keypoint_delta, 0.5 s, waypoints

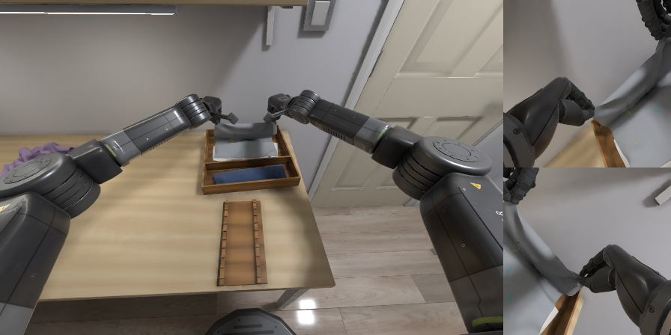R 87 366 626, -6 89 45, -38 -44 81, 0, tips 15 38 125, 22 50 125, 3 48 126, -13 47 122, -28 49 109. L -130 364 599, -5 89 45, -16 44 -89, 0, tips 14 -39 124, 21 -47 124, 4 -50 126, -12 -47 122, -28 -49 109. Base. Head -3 36. Camera 495, 1 72 69, 100 -1 0

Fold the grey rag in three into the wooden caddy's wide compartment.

R503515485500504490500506491t501514496i499493498m501497499r500500500l500500500 L503515486499503490499505491t501489497i499506498m500504498r500500500l500499500 B500500500 E500500
